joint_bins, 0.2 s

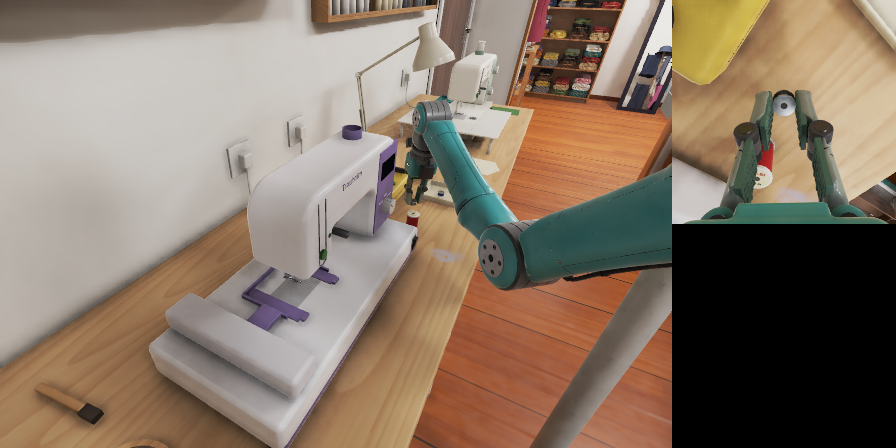R joints 49 35 76 0 -103 0, 767 -533 56, 9 -11 -99, -75 -66 0, 19. Camera 532 324 538, 41 -73 -55, -87 -49 1

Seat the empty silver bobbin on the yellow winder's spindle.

127 139 126 128 119 128 0
